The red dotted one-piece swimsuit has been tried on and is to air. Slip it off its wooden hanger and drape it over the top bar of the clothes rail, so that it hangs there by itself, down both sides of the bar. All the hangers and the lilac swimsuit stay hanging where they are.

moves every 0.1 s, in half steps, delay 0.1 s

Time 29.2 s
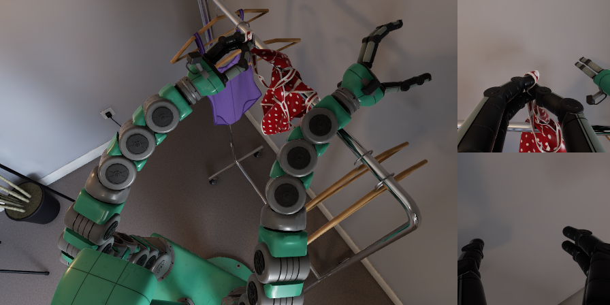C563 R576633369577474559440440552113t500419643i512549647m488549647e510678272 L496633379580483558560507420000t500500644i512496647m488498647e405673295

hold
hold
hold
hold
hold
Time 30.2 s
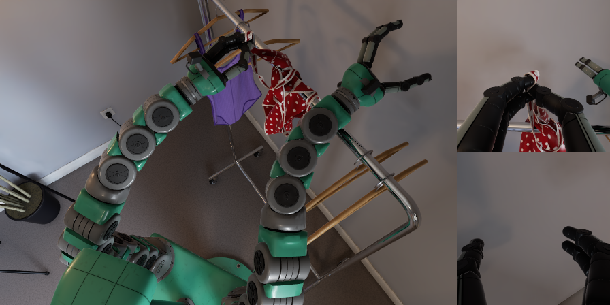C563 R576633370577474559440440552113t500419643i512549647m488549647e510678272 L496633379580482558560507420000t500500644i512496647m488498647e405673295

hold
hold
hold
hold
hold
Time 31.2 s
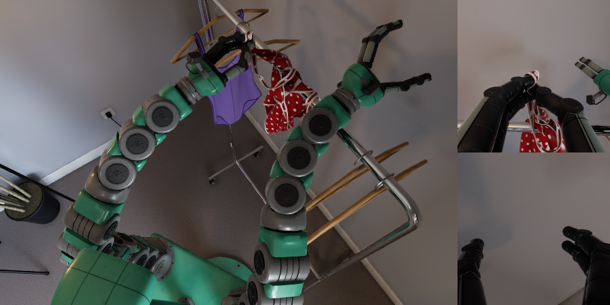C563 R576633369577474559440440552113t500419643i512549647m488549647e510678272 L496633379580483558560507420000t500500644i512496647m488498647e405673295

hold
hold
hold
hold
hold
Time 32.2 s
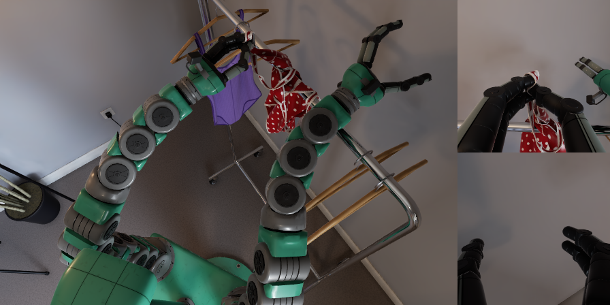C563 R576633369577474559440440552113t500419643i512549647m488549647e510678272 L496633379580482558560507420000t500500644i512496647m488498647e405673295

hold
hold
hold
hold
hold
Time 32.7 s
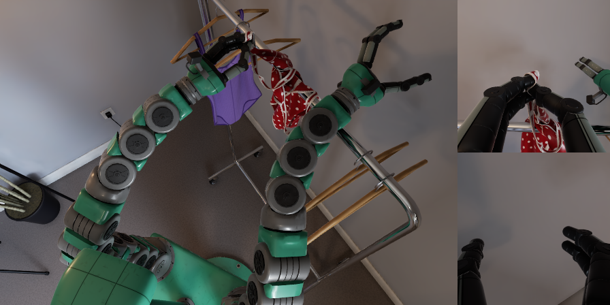C563 R576633369577474559440440552113t500419643i512549647m488549647e510678272 L496633379580482558560507420000t500500644i512496647m488498647e405673295

hold
hold
hold
hold
hold
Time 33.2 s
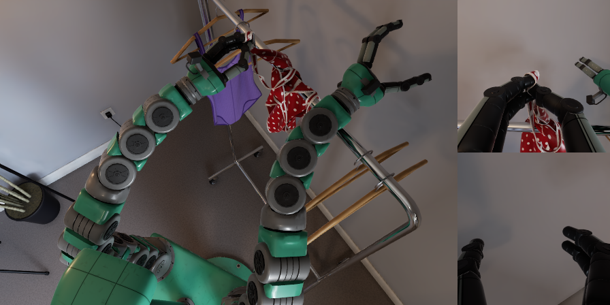C563 R576633370577474559440440552113t500419643i512549647m488549647e510678272 L496633379580482558560507420000t500500644i512496647m488498647e405673295

hold
hold
hold
hold
hold
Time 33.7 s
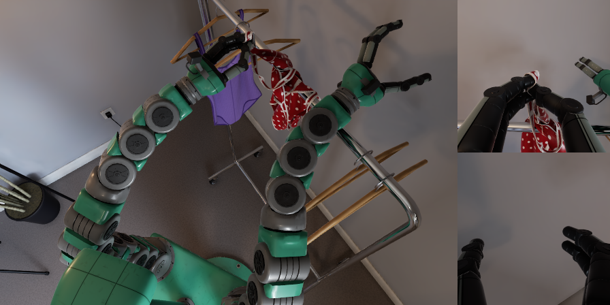C563 R576633369577474559440440552113t500419643i512549647m488549647e510678272 L496633379580482558560507420000t500500644i512496647m488498647e405673295

hold
hold
hold
hold
hold
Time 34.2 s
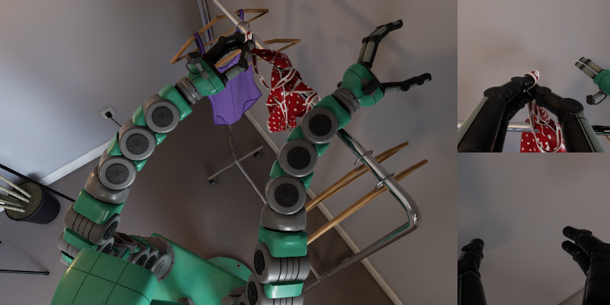C563 R576633369577474559440440552113t500419643i512549647m488549647e510678272 L496633379580482558560507420000t500500644i512496647m488498647e405673295

hold
hold
hold
hold
hold
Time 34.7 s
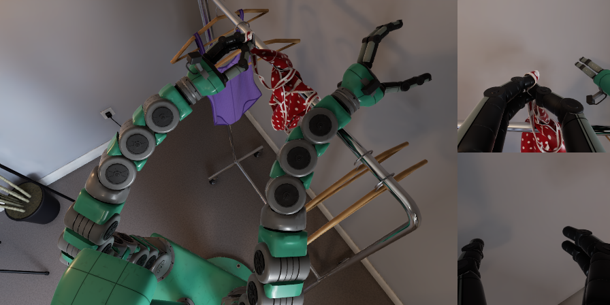C563 R576633370577474559440440552113t500419643i512549647m488549647e510678272 L496633379580482558560507420000t500500644i512496647m488498647e405673295

hold
hold
hold
hold
hold
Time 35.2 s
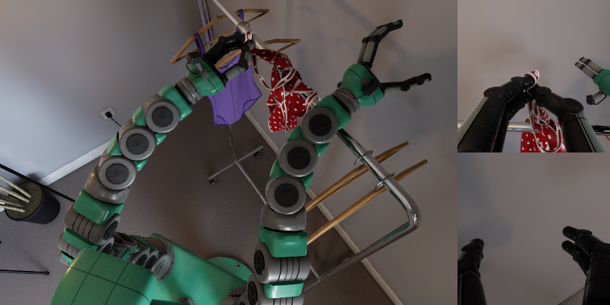C563 R576633369577474559440440552113t500419643i512549647m488549647e510678272 L496633379580482558560507420000t500500644i512496647m488498647e405673295

hold
hold
hold
hold
hold
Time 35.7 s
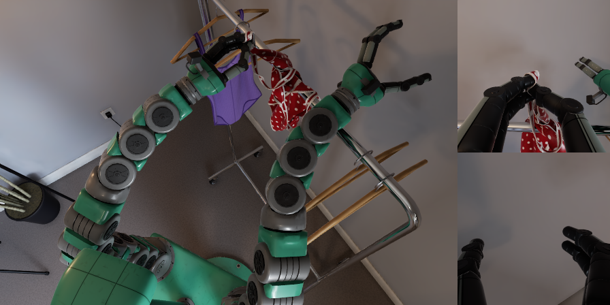C563 R576633369577474559440440552113t500419643i512549647m488549647e510678272 L496633379580482558560507420000t500500644i512496647m488498647e405673295

hold
hold
hold
R490494482503498500500 L490516491499498506500
R479486463506494501500 L481536480499498511500e491506464
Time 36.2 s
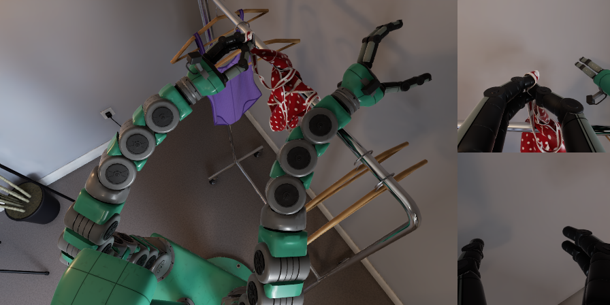C563 R576633370577474559440440552113t500419643i512549647m488549647e510678272 L496633379580482558560507420000t500500644i512496647m488498647e405673295

R470480445507492502500 L473550471498500517500
R466478437508490504500 L473562471497500521500e474506459
R463476434508488504500 L469560463497500521500e467506457
R463476434508488504500 L469562466495498522500e471508456
R463478434507490502500 L467562467495498522500e478510455
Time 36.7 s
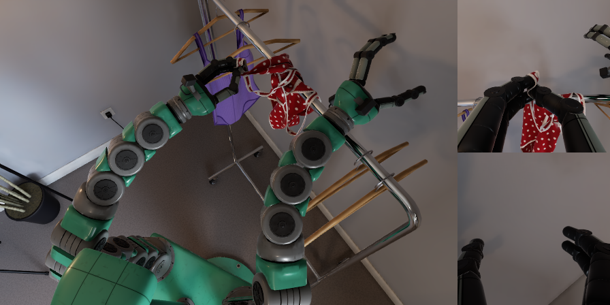C563 R568628356572471563437435543113t500419643i512549647m488549647e509677256 L490646372581494558558514420000t500500644i512496647m488498647e398675284

R462476433508490504500 L466560466495500522500e483510454
R463480434508488504500 L477566470496502524500
R460484437508486504500 L484568477498502525500
R457488436507484505500 L494570484499502527500
R456492441508484506500 L504572492499504527500
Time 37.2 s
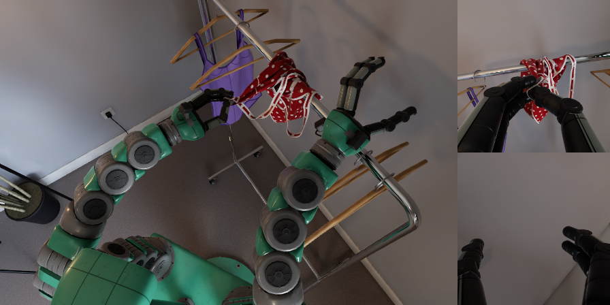C563 R556623336565467568435430530113t500419643i512549647m488549647e508678233 L482666363581512558554524419000t500498643i512495648m488498646e392679274

R457496442508484506500 L513570500499506527500
R458502449505484506500 L522568508499506527500
R460506455504484507500 L530566514501506526500e517498530
R461506457504484507500 L534564516501506523500e510494541
R461508460504484507500 L534566519502508522500e513496544
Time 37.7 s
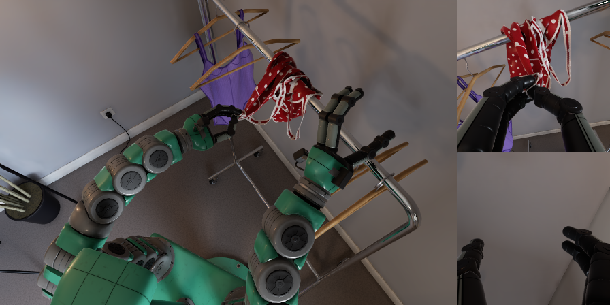C563 R544623322557467575436425516113t500419643i512549647m488549647e509682217 L488684365579530554543536417000t500497643i512495648m488498646e395679279

R461506457505484506500 L534566519502508522500e525500539
R463506458505484506500 L535566517504508523500e531502534
R465508464502484506500 L534562516505508522500e534502531
R473506473502488506500 L528552515504508517500
R482504478501492504500 L522542513503506513500
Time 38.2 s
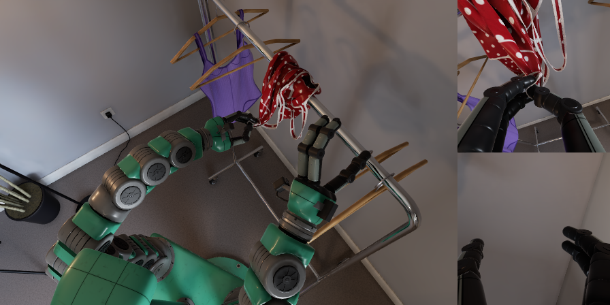C563 R534625312548466581439421504113t500419643i512549647m488549647e510687205 L497701369576543549529546416000t500497642i512495648m488498646e402679289

R487502487500494503500 L515532508502504512500
R491502492501496502500 L511524507503504510500
R493502495500496500500 L511520507504504507500
R493502495 L511520507504504507500
L511522507505504509500
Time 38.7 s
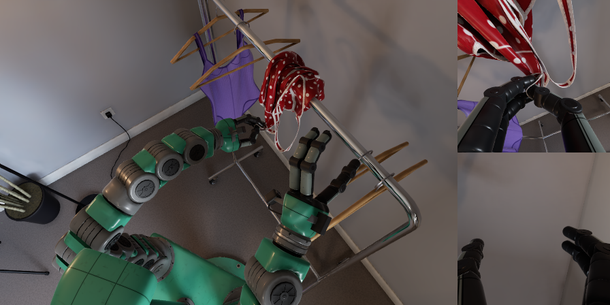C563 R531625309546467582440420501113t500419643i512549647m488549647e511688203 L500709371574548548522550416000t500497642i512495648m488498646e406679292

R500500500501500502500 L511522507505506509500
L511522507505506509500
R500500500500500500500 L511524507505506509500
L511524507506506510500
L511520507507506512500
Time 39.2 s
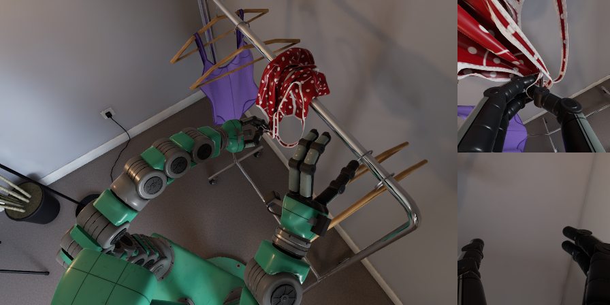C563 R531625309545467583440420500113t500419643i512549647m488549647e510688202 L503715373572552546513555418000t500497642i512495647m488498646e409680296

L509516508510510515500
L507510505517514520500
L502492499521516522500
L495478497524518522500t500482488
L492474496520516517500
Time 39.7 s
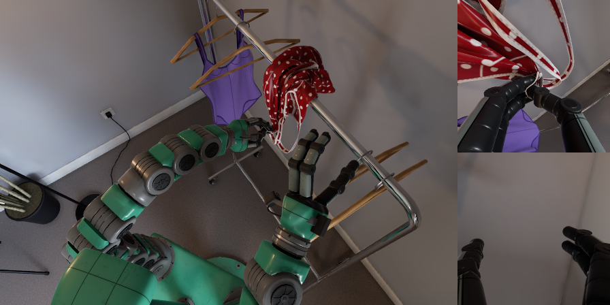C563 R531625309545467583440420500113t500419643i512549647m488549647e510688203 L505717374568557545493566426000t500496642i512496647m488498647e412679298

L495482497515510511500
L497494497
L499498498503502503500
hold
hold
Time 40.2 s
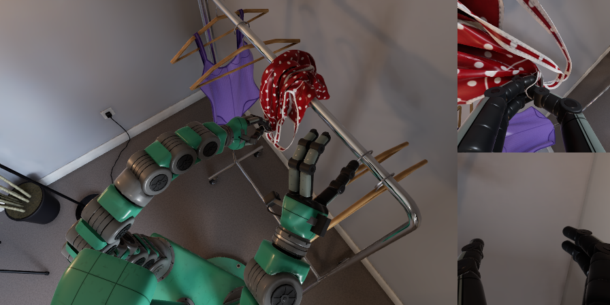C563 R531625309545467583440420500113t500419643i512549647m488549647e511688203 L503713374567558546484572432000t500497642i512497647m488498647e412678297

hold
hold
hold
hold
hold
